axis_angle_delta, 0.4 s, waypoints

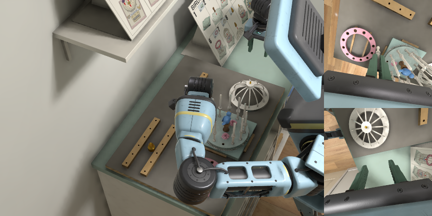R 416 -252 978, 0 0 -100, 100 1 0, 52. L 446 176 969, 0 1 -100, 16 -99 -1, 6. Base. Camera 41 997 2196, 35 -53 -77, -87 -49 -6

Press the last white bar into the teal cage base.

right position: 0.0 0.0 0.0
left position: -5.3 -6.4 -0.6; rotation: -0.74 0.67 -0.02 0.5; gripper: 0.0
